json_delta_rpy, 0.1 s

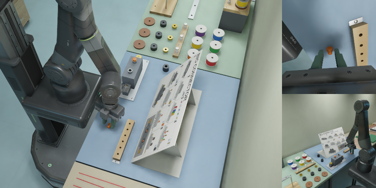R 289 -119 27, -6 -17 -98, 96 -26 -1, 30. Base. Camera 604 -683 1188, -17 53 -83, 95 30 0

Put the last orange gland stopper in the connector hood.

{"arm": {"position": {"x": 0.9, "y": 2.0, "z": -0.7}, "rotation": {"roll": -6.1, "pitch": 1.5, "yaw": 0.2}}}
